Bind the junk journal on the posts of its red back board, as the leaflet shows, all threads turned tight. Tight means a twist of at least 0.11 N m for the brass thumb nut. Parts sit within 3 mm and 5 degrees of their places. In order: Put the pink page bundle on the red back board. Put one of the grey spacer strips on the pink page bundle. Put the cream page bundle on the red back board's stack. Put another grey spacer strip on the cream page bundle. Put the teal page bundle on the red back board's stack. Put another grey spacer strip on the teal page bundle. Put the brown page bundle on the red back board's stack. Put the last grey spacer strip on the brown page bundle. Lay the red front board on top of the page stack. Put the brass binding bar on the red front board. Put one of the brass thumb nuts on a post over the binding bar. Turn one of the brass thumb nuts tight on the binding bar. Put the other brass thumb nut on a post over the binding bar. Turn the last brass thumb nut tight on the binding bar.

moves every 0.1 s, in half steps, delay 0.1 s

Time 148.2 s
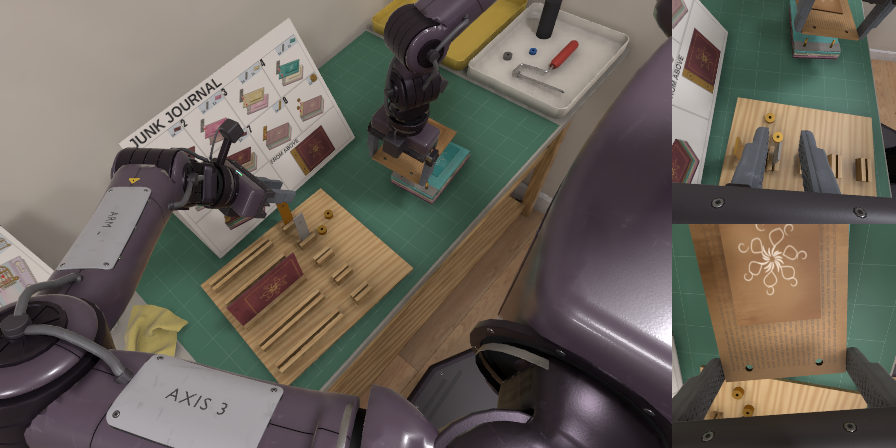C558 R507677388491599504579510439105e572569407 L455658364550576541568494427026e438570266

R536534524493504487500 L500556492506504506500
R518526510499502493500 L500544494
R504514502e492518500 L500526497501500501500
R502504496500500500500
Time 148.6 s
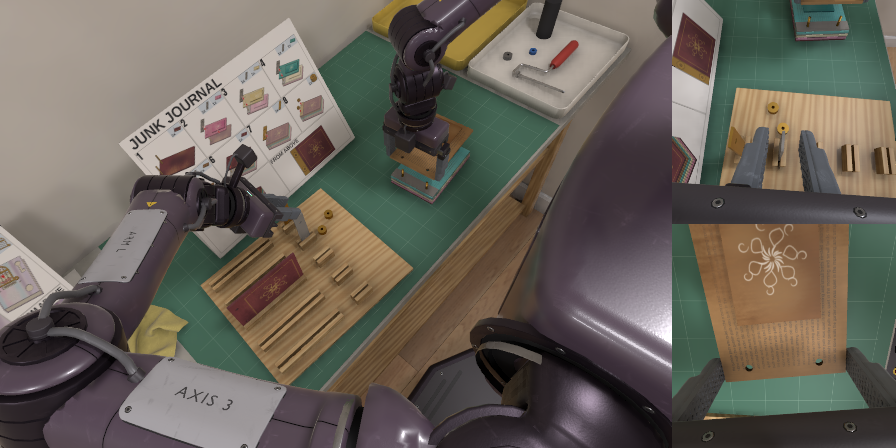C558 R514684393500600500578500437105e574573407 L455669363548577543566500425026e438576266

hold
L502498496
hold
hold
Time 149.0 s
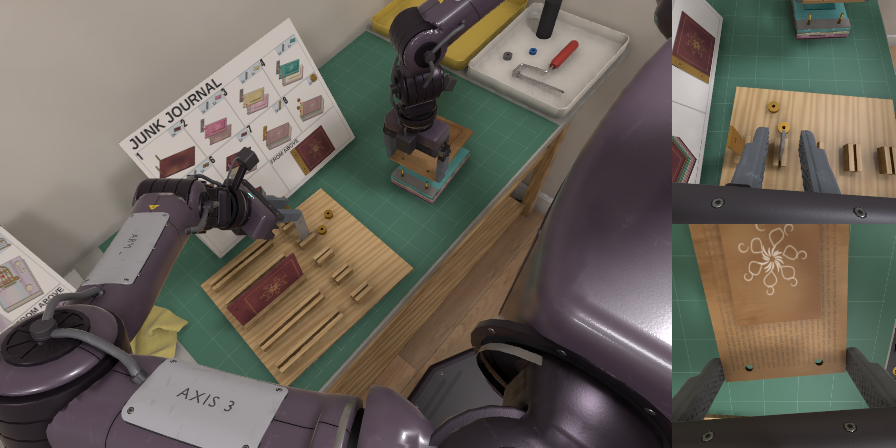C558 R514684393500600499578500437105e574573407 L455669363548577543566500425026e438576266

hold
R500498497
R500498497
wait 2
R501504499 L500508497
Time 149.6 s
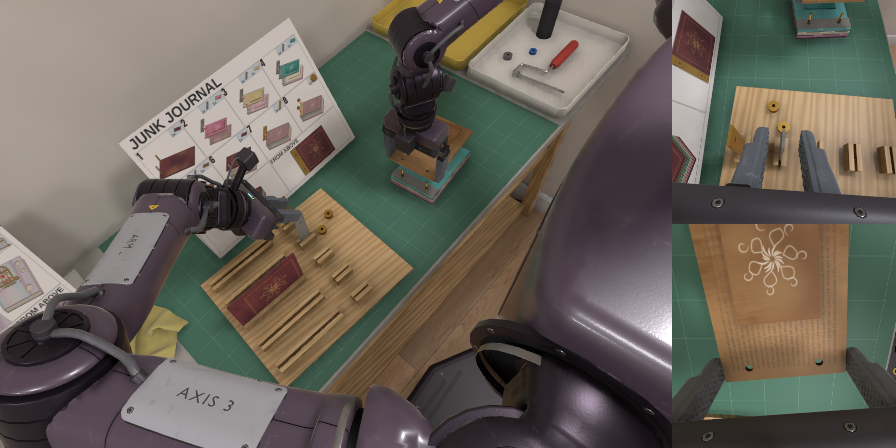C558 R514684393500600499578500437105e574573407 L455669363548577543566500425026e438576266

R501512499 L500518497
R501522499 L502534496
R500528497 L500544497
R500526497 L501546499
